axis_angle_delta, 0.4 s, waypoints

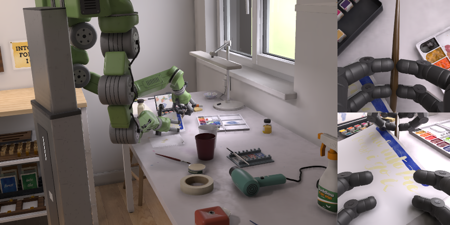R 453 139 21, 77 52 -36, 56 -83 0, 46, tips 18 -31 131, 18 31 131, -18 31 131, -18 -31 131. L 597 224 44, 42 32 -85, 54 -84 -5, 1, tips 17 10 130, 18 -8 130, -18 -9 129, -18 10 129. Base. Camera -527 -1574 649, 48 84 -27, 86 -51 -5

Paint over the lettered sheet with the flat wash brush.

right position: 0.0 -0.3 -1.4; rotation: -0.49 0.55 -0.67 0.8; gripper: 4.6; thumb: 0.0 0.0 0.0; index: 0.0 0.0 0.0; middle: 0.0 0.0 0.1; ring: 0.0 -1.0 0.3
left position: 2.2 4.1 0.0; rotation: 0.57 -0.80 -0.18 0.3; gripper: 0.0; thumb: 0.1 -1.8 -1.4; index: 0.0 2.8 -2.4; middle: 0.0 2.8 -2.1; ring: 0.0 -2.9 -2.1
base: 0.0 0.0 0.0
